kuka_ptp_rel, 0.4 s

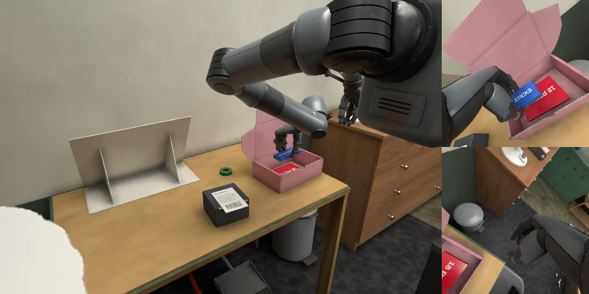R joints 68 79 -83 112 -105 82 -45, 447 -245 236, -4 34 -94, 10 -94 -34, 26, tips 16 26 124, 25 68 125, 6 68 125, -13 41 66. L joints 70 34 -106 109 23 -76 121, 491 -15 144, 3 0 -100, -99 -12 -3, 35, tips 16 -19 124, 26 -70 125, 6 -70 125, -14 -42 56. Torso joints 764. Base. Camera -235 615 592, 82 -40 -41, -45 -89 -3

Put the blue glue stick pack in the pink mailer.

R: PTP_REL {A1 0.00, A2 0.40, A3 0.04, A4 0.38, A5 0.04, A6 -0.07, A7 0.01}
R: GRIP(25.4)
L: PTP_REL {A1 -3.60, A2 -5.13, A3 -2.81, A4 -12.08, A5 -2.68, A6 6.72, A7 0.97}
L: GRIP(20.3)
